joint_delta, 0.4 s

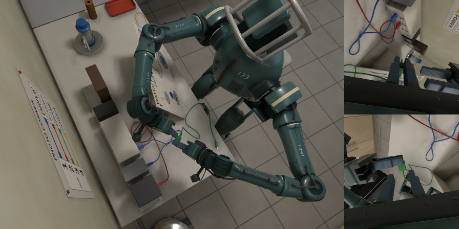R joints 107 4 -92 58 -43 89 -151, 461 85 263, -36 41 -84, 36 -77 -53, 31. L joints 95 68 -94 119 117 -36 -109, 453 124 208, 31 -79 -53, 37 -42 83, 10. Torso joints 299. Base. Camera 642 257 1134, -24 -25 -94, -83 55 7

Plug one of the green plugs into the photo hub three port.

R500499500500500500500500 L499501500500501500499490 B533453500
